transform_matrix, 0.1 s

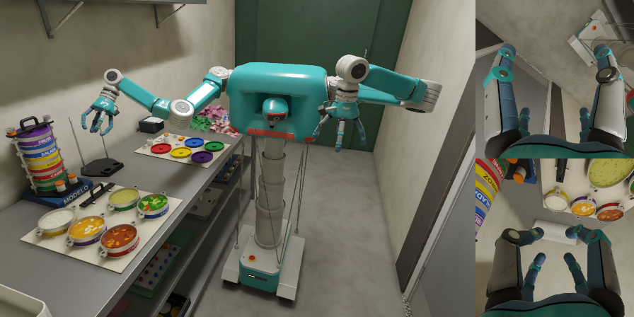R 518 -598 297, 67 -9 -74, 47 82 33, 46, tips 0 -30 123, 30 0 123, 0 30 123, -30 0 123. L 408 278 340, 0 0 -100, 0 -100 0, 126, tips 0 73 123, 73 0 123, 0 -73 123, -73 0 123. Base. Camera 1259 234 696, -83 -29 -47, -32 95 0
right matrix: -0.578 0.467 0.669 0.518 0.564 0.821 -0.086 -0.598 -0.589 0.328 -0.738 0.297; gripper: 0.046; thumb: 0.000 -0.030 0.123; index: 0.030 0.000 0.123; middle: 0.000 0.030 0.123; ring: -0.030 0.000 0.123
left matrix: 1.000 -0.001 -0.002 0.408 -0.001 -1.000 0.000 0.278 -0.002 0.000 -1.000 0.340; gripper: 0.126; thumb: 0.000 0.073 0.123; index: 0.073 0.000 0.123; middle: 0.000 -0.073 0.123; ring: -0.073 0.000 0.123
base: 0.000 0.000 0.000

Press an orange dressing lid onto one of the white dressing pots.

right matrix: -0.618 0.542 0.569 0.477 0.592 0.797 -0.117 -0.609 -0.517 0.265 -0.814 0.253; thumb: 0.000 -0.029 0.123
